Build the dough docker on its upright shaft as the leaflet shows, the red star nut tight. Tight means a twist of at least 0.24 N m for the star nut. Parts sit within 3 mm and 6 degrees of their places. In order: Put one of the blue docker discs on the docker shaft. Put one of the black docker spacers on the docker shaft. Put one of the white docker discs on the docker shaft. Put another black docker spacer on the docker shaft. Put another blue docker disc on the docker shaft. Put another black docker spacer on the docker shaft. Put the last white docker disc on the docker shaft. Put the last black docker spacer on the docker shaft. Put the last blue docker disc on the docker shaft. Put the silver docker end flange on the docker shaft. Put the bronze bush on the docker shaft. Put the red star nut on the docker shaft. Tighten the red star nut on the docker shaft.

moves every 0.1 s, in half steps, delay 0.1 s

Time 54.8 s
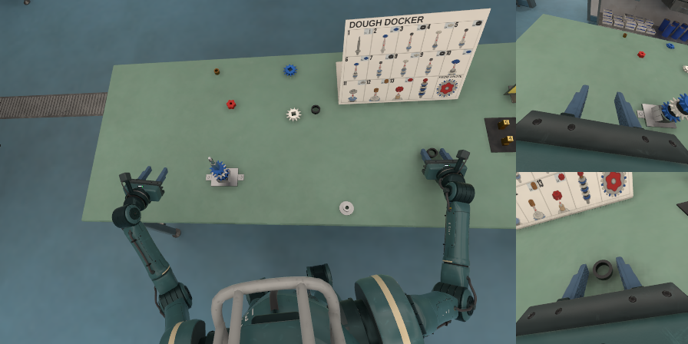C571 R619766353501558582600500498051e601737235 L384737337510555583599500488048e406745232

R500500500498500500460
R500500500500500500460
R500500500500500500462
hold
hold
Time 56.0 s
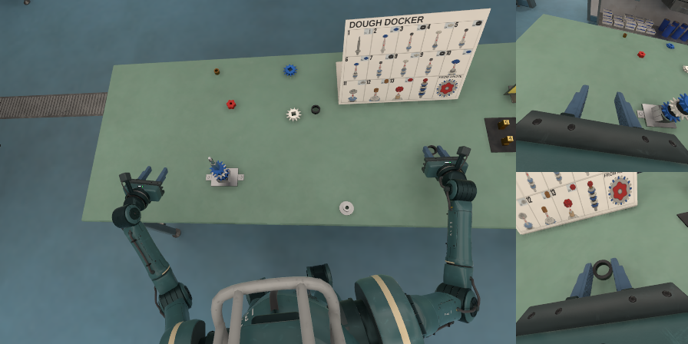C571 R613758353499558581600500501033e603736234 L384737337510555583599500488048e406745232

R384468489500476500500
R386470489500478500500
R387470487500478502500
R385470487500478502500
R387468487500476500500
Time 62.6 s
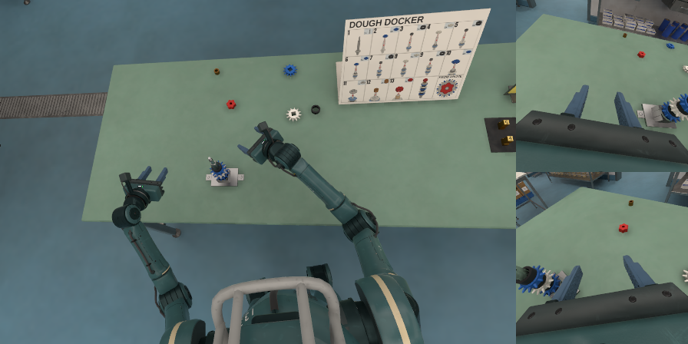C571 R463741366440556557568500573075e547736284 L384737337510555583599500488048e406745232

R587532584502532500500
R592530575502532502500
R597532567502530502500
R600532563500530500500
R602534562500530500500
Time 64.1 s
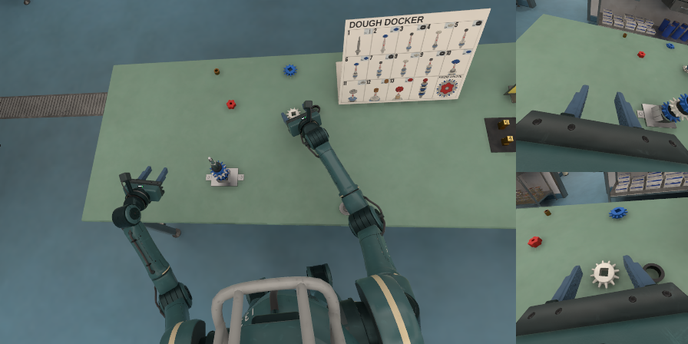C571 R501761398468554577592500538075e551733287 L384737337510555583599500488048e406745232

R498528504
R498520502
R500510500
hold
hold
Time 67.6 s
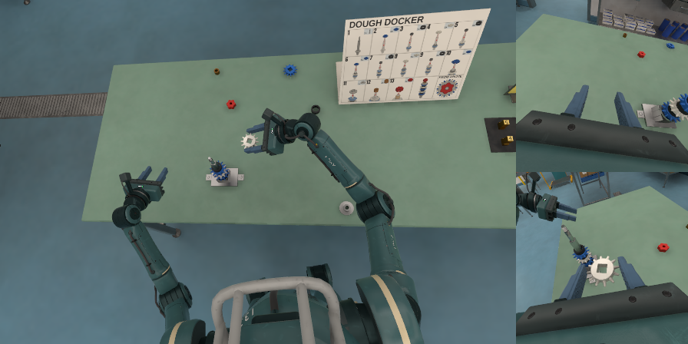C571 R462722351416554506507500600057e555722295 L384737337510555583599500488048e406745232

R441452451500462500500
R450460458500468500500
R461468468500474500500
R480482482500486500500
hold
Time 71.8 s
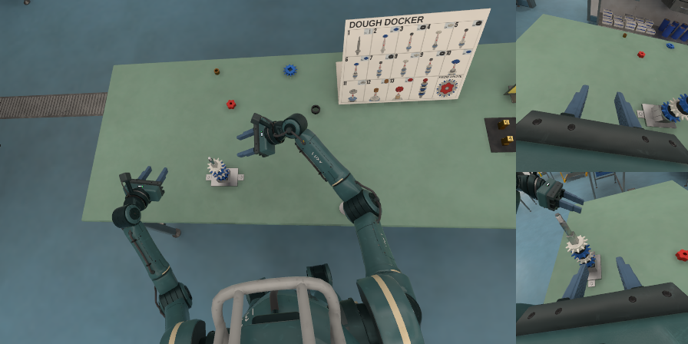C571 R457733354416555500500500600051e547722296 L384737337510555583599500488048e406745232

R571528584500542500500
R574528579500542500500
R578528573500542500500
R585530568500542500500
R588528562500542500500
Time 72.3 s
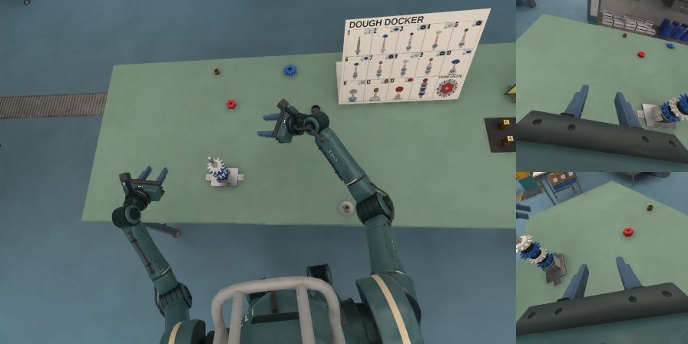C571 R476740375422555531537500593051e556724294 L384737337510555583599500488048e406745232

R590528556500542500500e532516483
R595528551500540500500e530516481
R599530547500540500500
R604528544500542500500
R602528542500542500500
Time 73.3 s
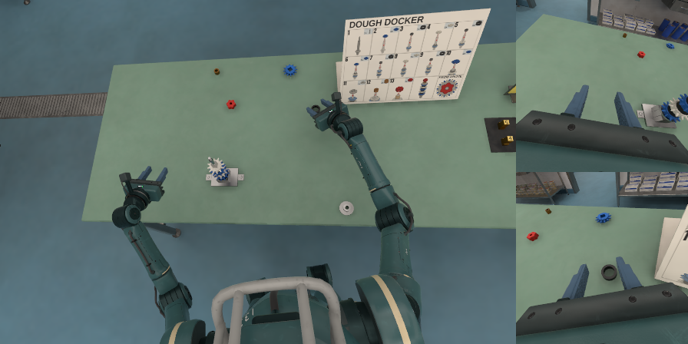C571 R522757400459555573587500549051e568728288 L384737337510555583599500488048e406745232

hold
R500500500
hold
hold
R500514502
R500526502
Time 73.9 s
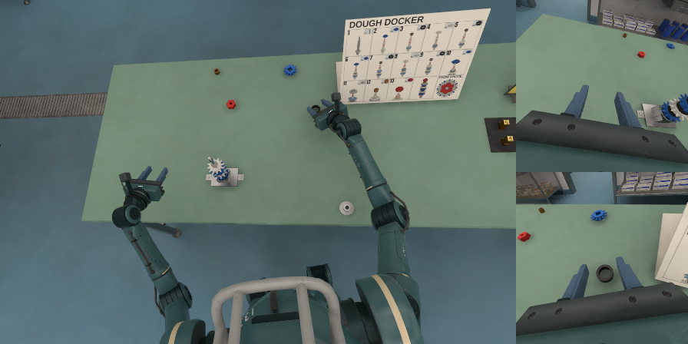C571 R522760402460555573588500548051e566728289 L384737337510555583599500488048e406745232

R498530502
R500526502
R500516502
hold
hold
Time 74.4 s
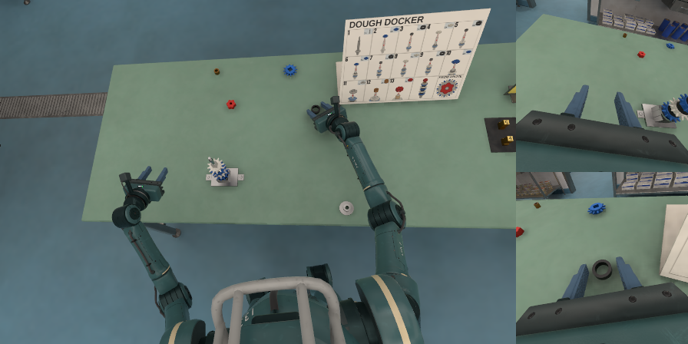C571 R522766402460555573588500548051e564728289 L384737337510555583599500488048e406745232

R500500500500500500460
R500500500500500500460
R500500500500500500460
R500500500500500500460
R500500500500500500466
hold
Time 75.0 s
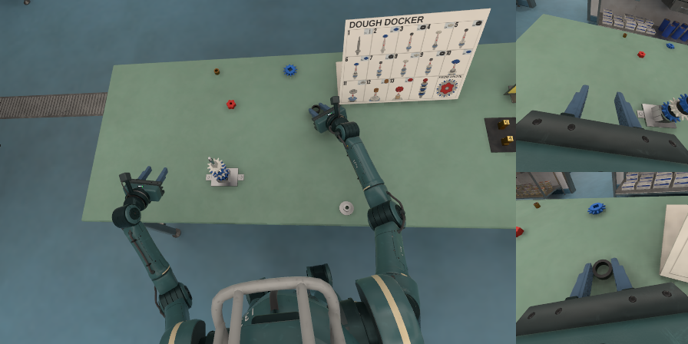C571 R522766402460555574588500548033e564728289 L384737337510555583599500488048e406745232

hold
hold
R494472495500498500500
R483446486500496500500
R460440463500490500500
R436454443500486500500
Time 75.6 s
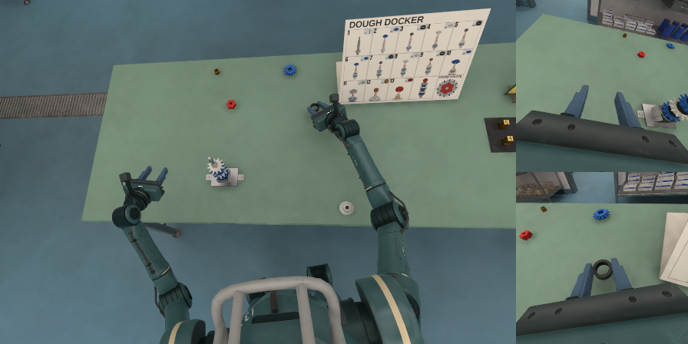C571 R520759400458554573587500550033e566728289 L384737337510555583599500488048e406745232

R423462429500482500500e507526475
R419464429500482500500e500524478
R418466426500480500500
R418466426500480500500
R420466427500482500500
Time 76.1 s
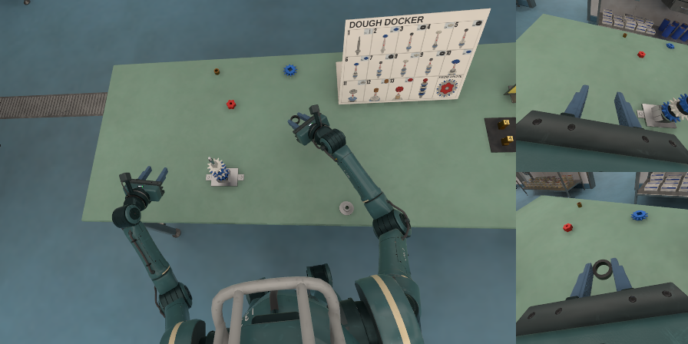C571 R500749382448554566578500562033e568733284 L384737337510555583599500488048e406745232

R418466426500482500500
R419464429500482502500
R421462429500482502500
R421460429500482500500
R423456431500484500500
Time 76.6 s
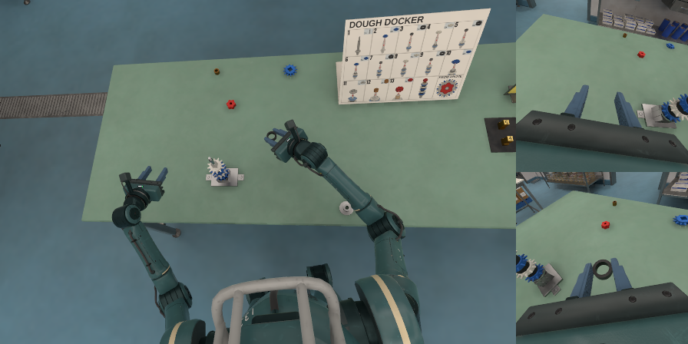C571 R479740363438554557567500574033e564736282 L384737337510555583599500488048e406745232

R425450431500482500500
R425448431500482500500
R427444433500480500500
R429440434500480500500
R434434438500480500500
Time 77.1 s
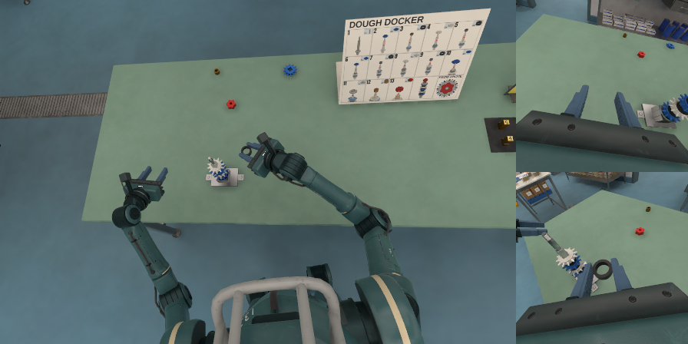C571 R459726346430554546555499584033e555734286 L384737337510555583599500488048e406745232

R438434441500480500500e447476522
R447438450500482500500
R460450461498486500500
R478470479
hold
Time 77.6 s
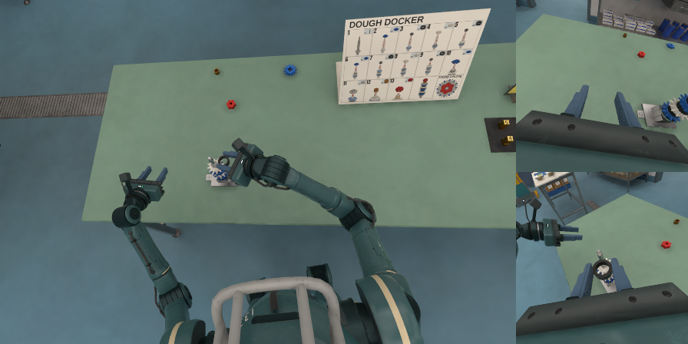C571 R446711333424555535542500591033e544728291 L384737337510555583599500488048e406745232

hold
hold
hold
R479500510
R458500519
R449504523
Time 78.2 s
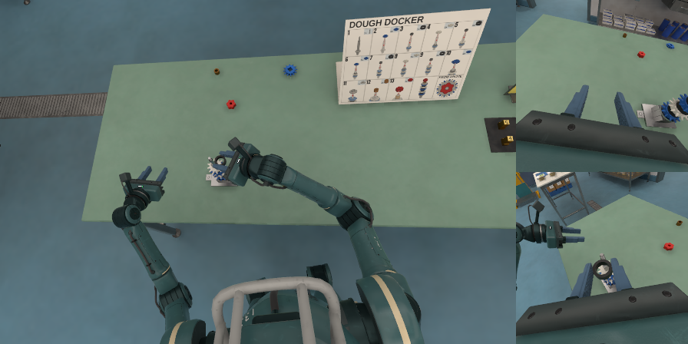C571 R443711334424555535542500591033e542727292 L384737337510555583599500488048e406745232

R458506519
R470508513
R483512508
R494526503
R498540502
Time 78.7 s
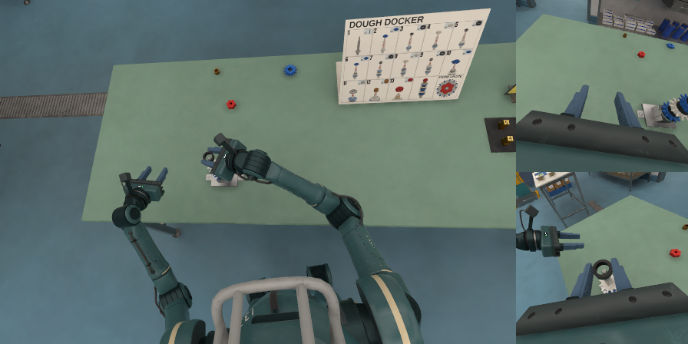C571 R434713338424555535542500591033e534724293 L384737337510555583599500488048e406745232

R500552502
R500558500
R500556500
R500548500
R502534500
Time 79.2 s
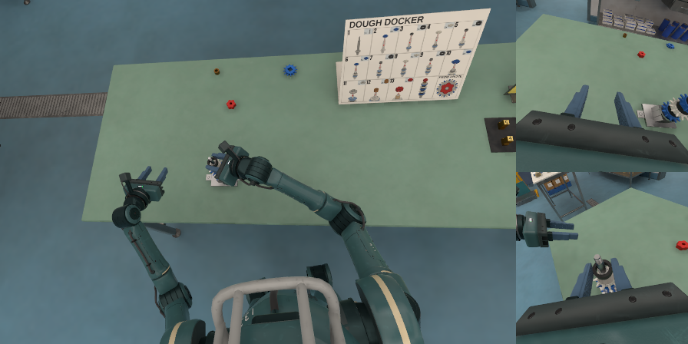C571 R434727338424555535542500591033e537729289 L384737337510555583599500488048e406745232

R502526500
R500514500
R500506500
hold
hold
R500500500500500500515
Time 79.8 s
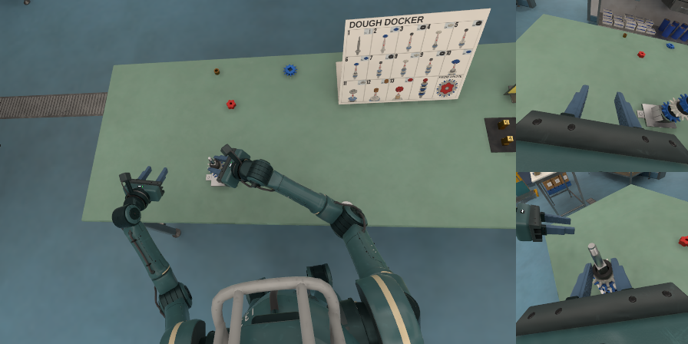C571 R434731338424555535542500591033e538732287 L384737337510555583599500488048e406745232

hold
hold
hold
hold
hold
R513492493
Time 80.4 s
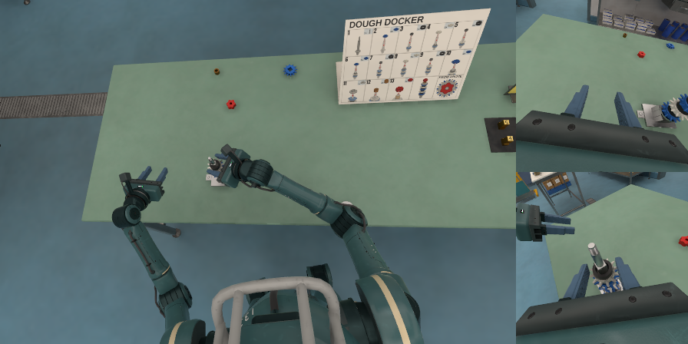C571 R434732338424555535542500591048e538732287 L384737337510555583599500488048e406745232

R534480484
R559474491500502500527e541510494
R577476511500506500500
R578488541500510500500
R568502572500516500500
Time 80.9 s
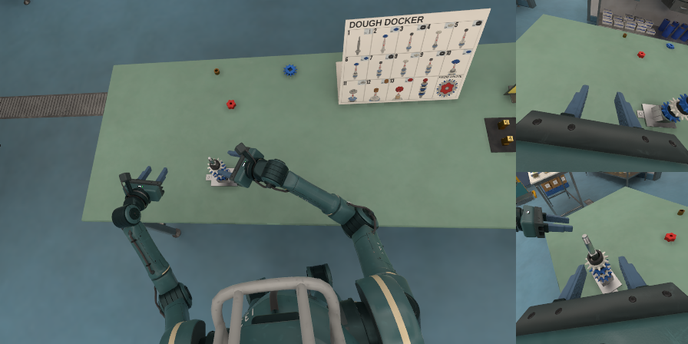C571 R447726338425554537544500590064e546733287 L384737337510555583599500488048e406745232

R558512593500518500500
R554516597500518500500
R555516599500518500500
R554514597500520500500
R556514597500520500500
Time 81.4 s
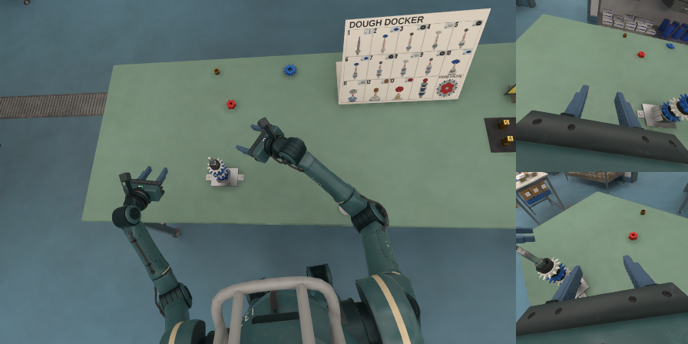C571 R463730362431554548558500582075e553730289 L384737337510555583599500488048e406745232

R556516597502520500500
R555516599502520500500
R554516595500518500500
R549514586500516500500
R540510571500514500500
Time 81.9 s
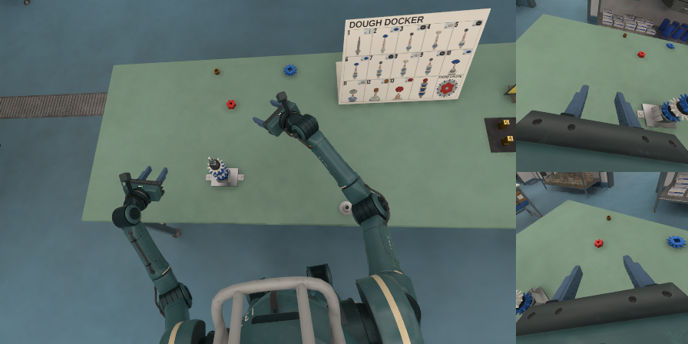C571 R477734387440554559571500571075e552724294 L384737337510555583599500488048e406745232

R527506547502510500500
R512502521502506500500
hold
hold
hold
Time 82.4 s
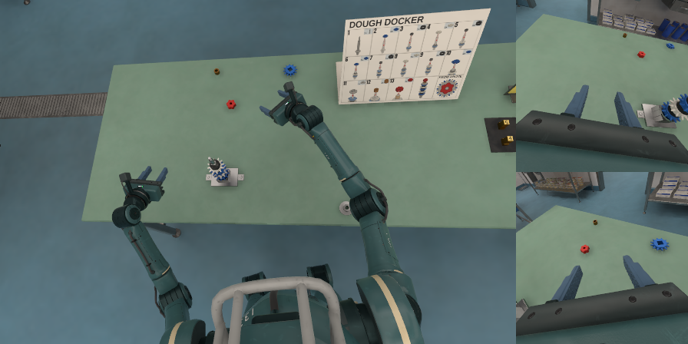C571 R482735395444554563575500566075e551720297 L384737337510555583599500488048e406745232

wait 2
B506503496
B517507489
B530513481
R500506504 B540518475
B549521469
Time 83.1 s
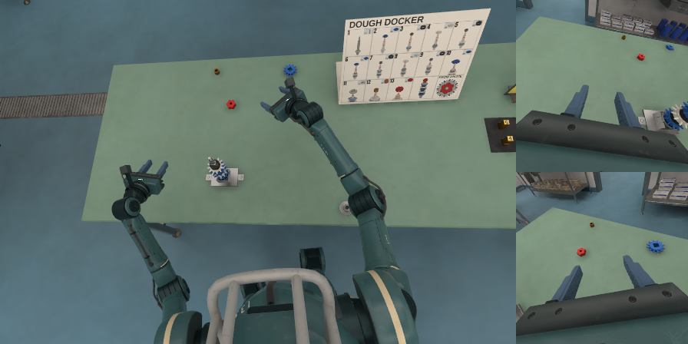C571 R483734400446554565577500564075e549720300 L384736345512555583599500486048e402745240

B556523465
B560525462
B561526461
B559525463
B554523466
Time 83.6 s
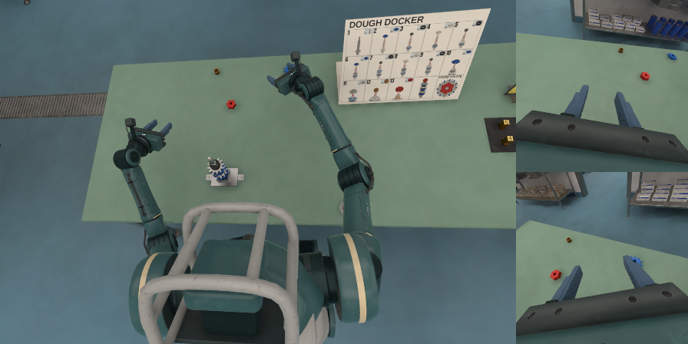C571 R490735426455554571584500554075e543720319 L384737384523555581596500473048e390745278

B548520470
B539516475
B528512482
B516507489
hold
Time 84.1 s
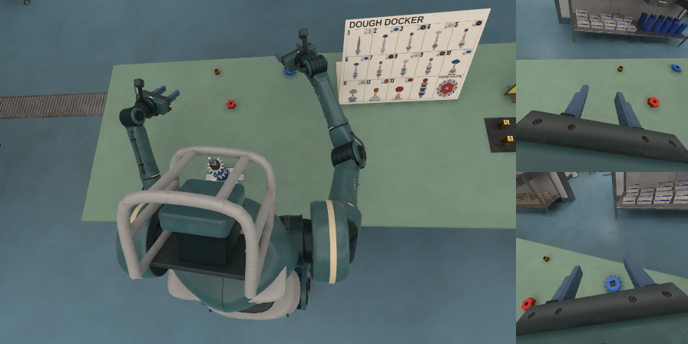C571 R499735447462554575589500545075e540720334 L389737416531555578593500463048e383745309

hold
hold
hold
hold
hold
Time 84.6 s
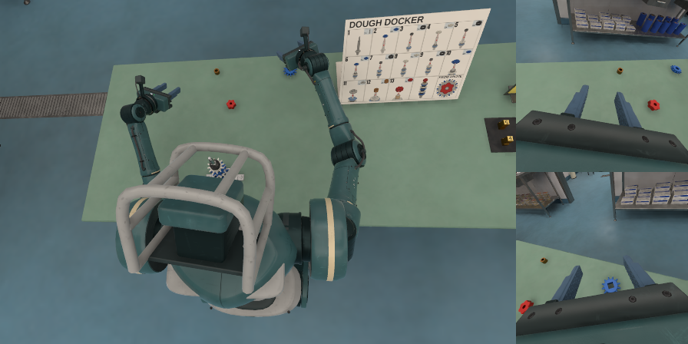C571 R499735447462554576590500545075e540720335 L389737417531555578593500463048e383745310

R502526498
R502556498
R505586491
R506592489
R502590498
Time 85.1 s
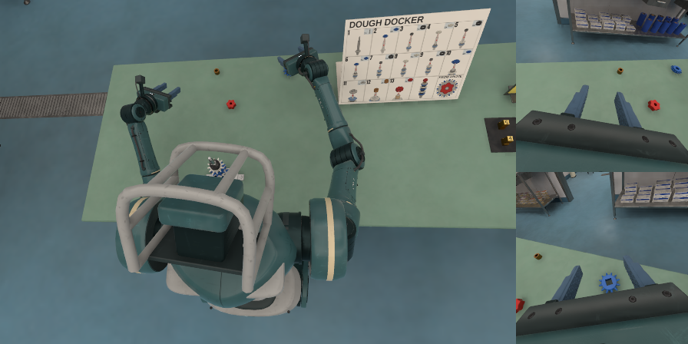C571 R500745447462554576589500545075e539724333 L389737417531555578593500463048e383745311

R496570511
R494538511
R499512504
hold
hold
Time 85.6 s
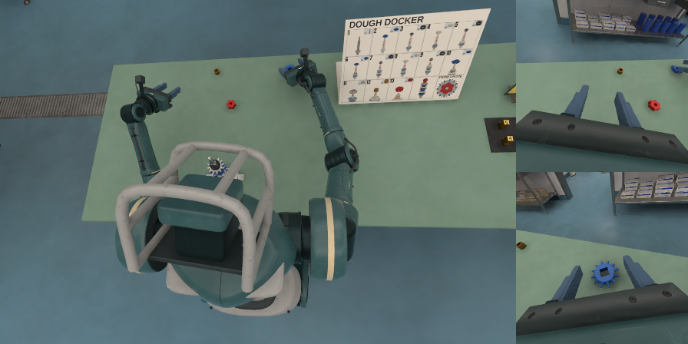C571 R500760447462554576589500545075e536726332 L389737417531555578593500463048e383745311

R498516502
R497528505500502500500
R497532505
R497526505
R498516502
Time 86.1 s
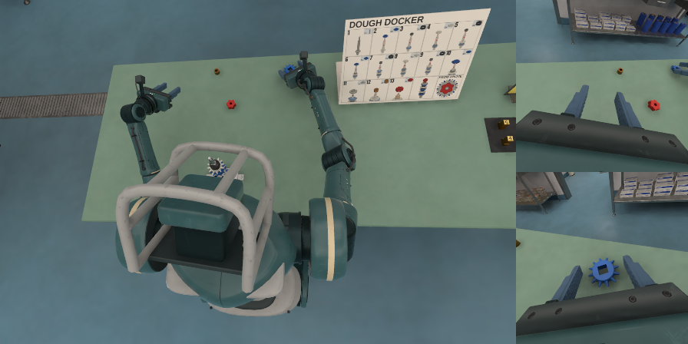C571 R499765448463554576590500544075e533726333 L389737417531555578593500463048e383745311

hold
hold
R500500500498500500460
R500500500498500500460
R500500500500500500460
R500500500500500500460
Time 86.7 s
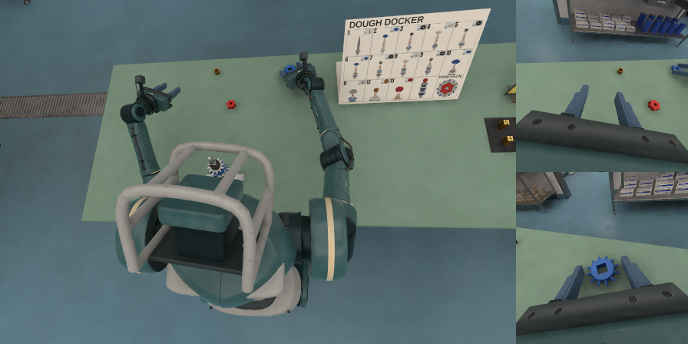C571 R499766448463554575590500544063e532725334 L389737417531555578593500463048e383745311

R502500500500500500490
R500500500500500500490
R500500500500500500490
R500500500500500500490
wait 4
R499468492500498500500
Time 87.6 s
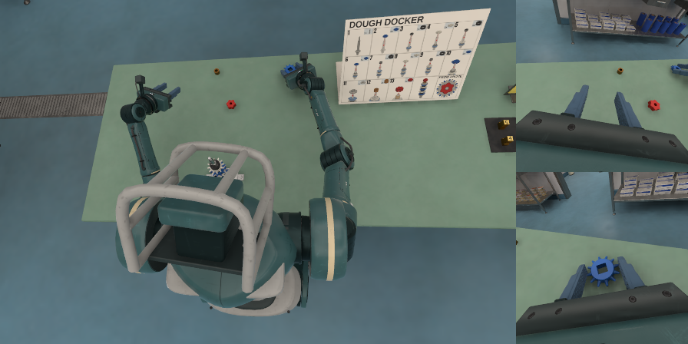C571 R499766448463554576590500544056e532725333 L389737417531555578593500463048e383745311

R495438479500494500500
R490424449500484500500
R483428418500472500500e564526456
R479432400500464500500
R476434394500464500500
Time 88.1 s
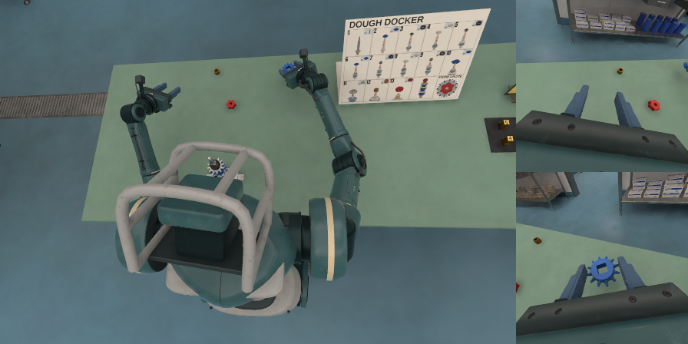C571 R497752439456554571585500553056e543729327 L389737417531555578593500463048e383745311

R476434394500464500500
R478436394500464502500
R478436394500464502500
R477434392500464500500
R478434394500464500500
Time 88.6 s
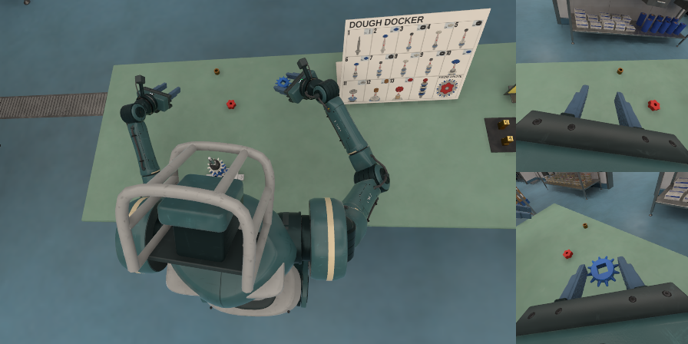C571 R491736412436554555565500576056e558730317 L389737417531555578593500463048e383745311

R480436396500464500500
R480438394500466500500e528488486
R479438392500468500500
R479440388498470502500
R481446388498468500500
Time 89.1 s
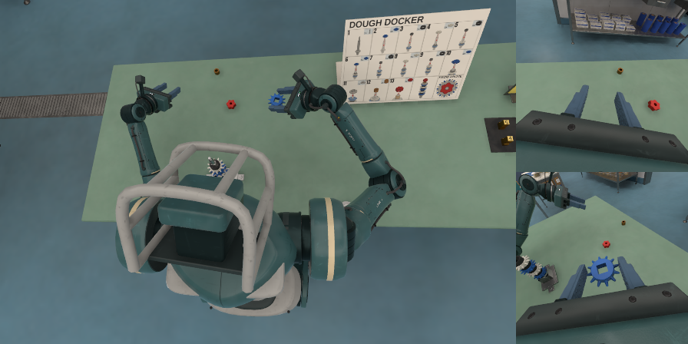C571 R486719384423554534540499591056e567726313 L389737417531555578593500463048e383745311

R480452386500466500500
R480456384500464500500
R481466379500460502500
R482474381500458502500e503502495
R484486397498462500500e498506498
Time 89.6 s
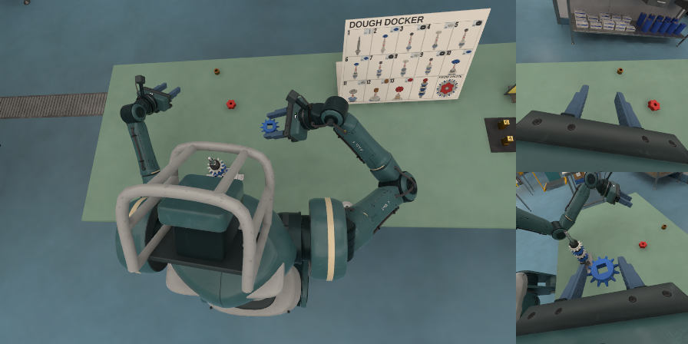C571 R481708354417554510512499599056e573723310 L389737417531555578593500463048e383745311

R488494421498470500500
R493498455
R497498482500492502500
hold
hold
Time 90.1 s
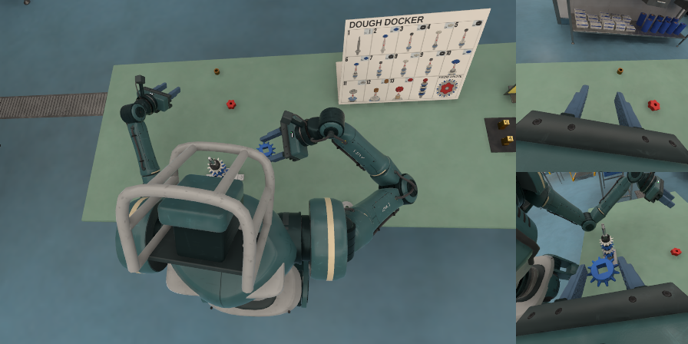C571 R478706337416554492491500600056e573724309 L389737417531555578593500463048e383745311

hold
B498503497
B496508493
B494515487
B493521482
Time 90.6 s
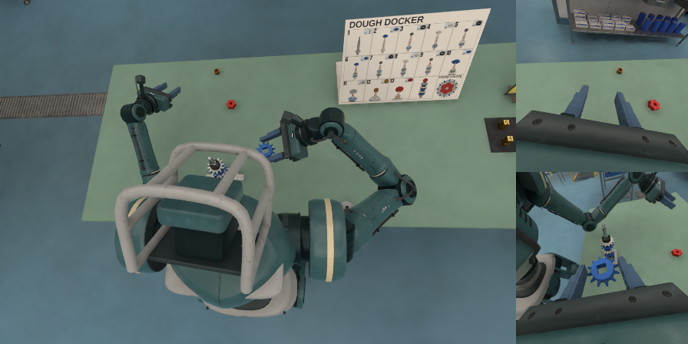C571 R478706337416554493491500600056e572724307 L390737417532555577593500462048e382745311

B492527477
B490531473
B489534470
B488536469
B488537469
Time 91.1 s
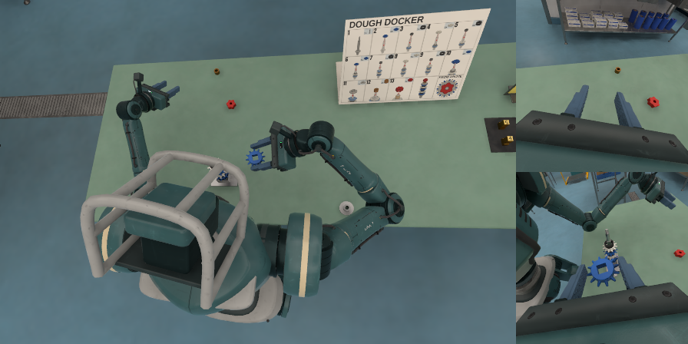C571 R470706331416554500500500600056e561724294 L389737419538555574589500454048e373745313

B488537469
B488535469
B489533471
B490529475
B492525479
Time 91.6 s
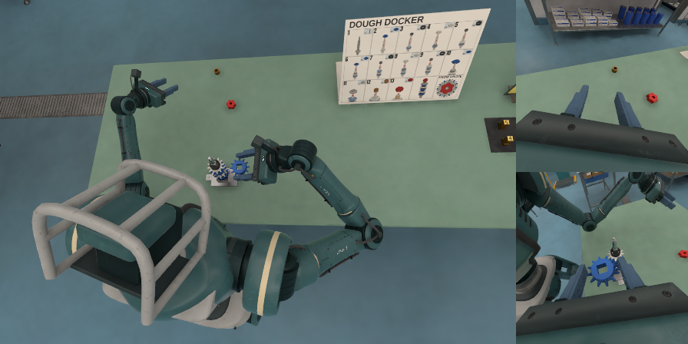C571 R458706325416554509511500599056e545724278 L388737421547555570583500445048e360745318

B494519483
B496513488
B498506494
hold
hold
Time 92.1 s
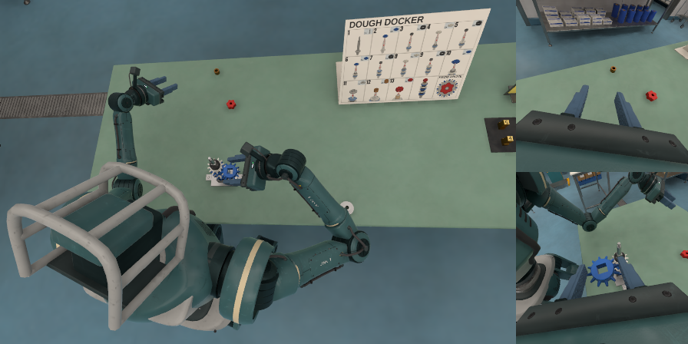C571 R453706323417554514516500599056e537724271 L387737422550555567580500440048e354745321

hold
hold
R497502503
R493510525
R486518548
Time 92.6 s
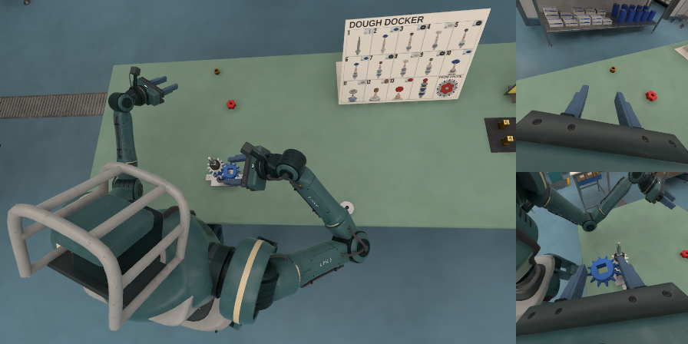C571 R453706323417554514516500599056e537724271 L388737422550555567580500440048e354745321

R484522557
R484522553
R490514533
hold
hold
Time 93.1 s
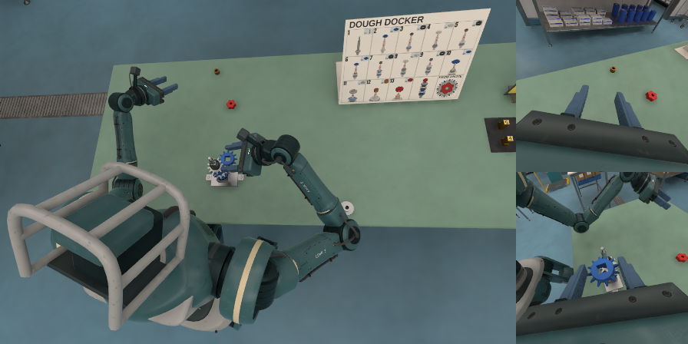C571 R449711335417554513516500599056e531726279 L388737423550555567580500440048e354745321

hold
hold
R477500503
R454500509
R441498510
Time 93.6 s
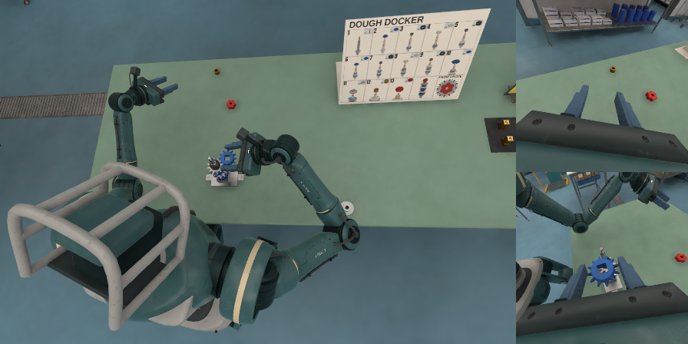C571 R448711335417554514516500599056e531726280 L388737422550555567580500440048e354745321

R443500510500502500500
R453504507
R467508506
R482508504
R492508501
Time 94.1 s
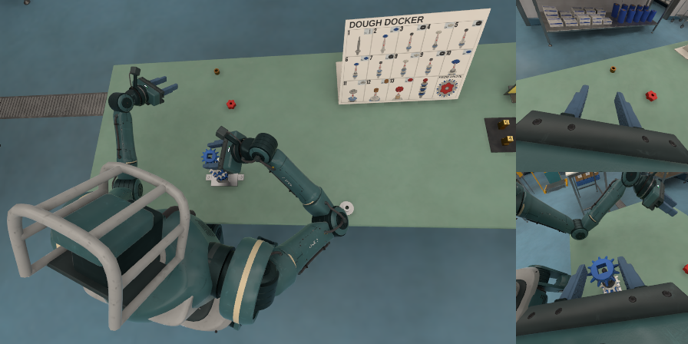C571 R435712337417554514517500599056e524727288 L388737422550555567580500440048e354745321

R496514502
R498524501
R500540500
R500552500
R500550500
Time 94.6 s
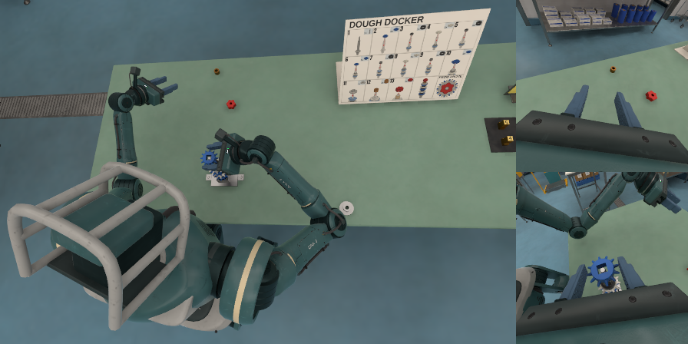C571 R434717338417554514517500599056e523730285 L388737422550555567580500440048e354745321

R500542500
R500532500
R500526500
hold
hold
